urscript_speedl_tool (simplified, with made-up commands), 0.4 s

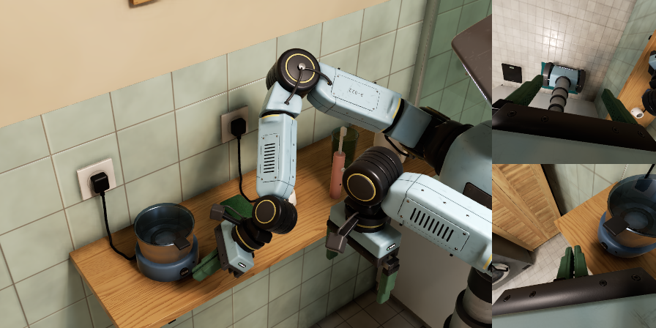R -97 923 844, -73 67 -10, -18 -4 98, 4. L 186 752 687, 0 100 0, -59 0 81, 110. Camera 1020, 0 61 80, 100 0 0

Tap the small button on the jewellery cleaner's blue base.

right: speedl(in_tool([-0.106, 0.081, 0.111, -0.16, 0.12, 0.11]), a=5)
right: rq_move(255)
left: speedl(in_tool([0.000, 0.000, 0.000, 0.00, 0.00, 0.00]), a=5)
left: rq_move(0)
